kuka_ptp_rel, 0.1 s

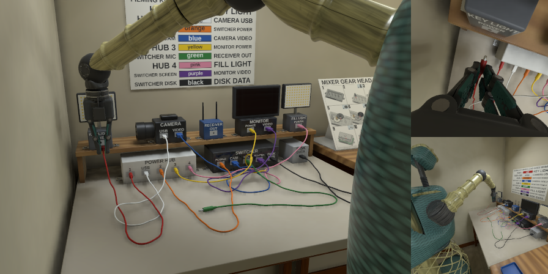R joints 119 -12 19 57 -15 -61 49, 946 72 148, 5 -3 -100, -39 -92 1, 11. Torso joints 597. Base. Camera 21 451 431, 73 -63 -26, -65 -76 -1

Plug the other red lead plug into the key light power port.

PTP_REL {A1 -0.53, A2 -0.04, A3 -0.11, A4 -1.05, A5 -0.02, A6 -0.53, A7 -0.24}
GRIP(0.2)
